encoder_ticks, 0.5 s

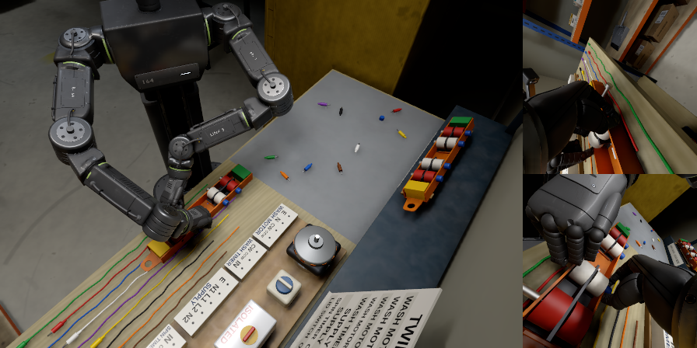R joints 80 15 -103 53 131 -72 -95, 548 -39 890, 0 0 -100, -51 86 0, 4, tips 12 27 104, 13 51 105, 6 38 53, -8 36 47, -18 35 43. L joints 80 14 -108 103 33 -56 45, 477 -80 890, 29 17 -94, -50 86 0, 0, tips 14 -32 103, 16 -41 105, 5 -37 57, -8 -34 51, -18 -33 46. Torso joints 753. Base. Camera 1046 -39 1748, -57 22 -79, 35 94 1
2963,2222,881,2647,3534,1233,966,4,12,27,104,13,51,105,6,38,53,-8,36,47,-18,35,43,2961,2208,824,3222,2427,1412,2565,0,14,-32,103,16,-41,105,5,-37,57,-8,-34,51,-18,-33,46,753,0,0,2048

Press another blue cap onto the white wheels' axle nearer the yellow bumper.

2958,2204,885,2613,3535,1219,954,0,14,45,98,16,32,98,6,38,53,-8,36,47,-18,35,43,2959,2205,825,3225,2423,1406,2568,0,12,-36,101,16,-41,104,5,-37,54,-8,-35,48,-18,-34,44,753,0,0,2048
